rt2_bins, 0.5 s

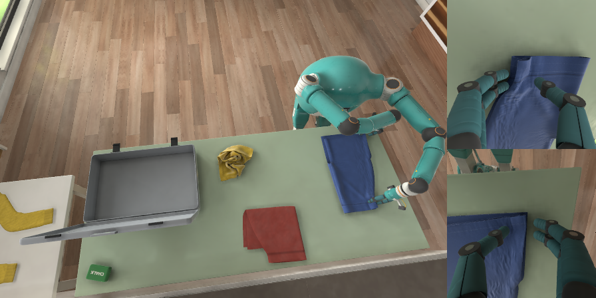R 254 199 30, -10 -1 -99, -15 99 1, 40, tips 0 -29 146, 12 28 147, -12 28 147. L 680 144 36, 12 -31 -94, 15 -93 33, 42, tips 0 30 145, 12 -29 146, -12 -29 146. Base. Camera 953 -679 1269, -42 -1 -91, -3 100 0

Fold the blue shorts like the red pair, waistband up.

0 130 130 156 136 125 130 167 128 126 128 128 130 128 128 130 128 125 135 156 145 130 130 163 128 129 128 128 126 128 128 126 128 128 128 128
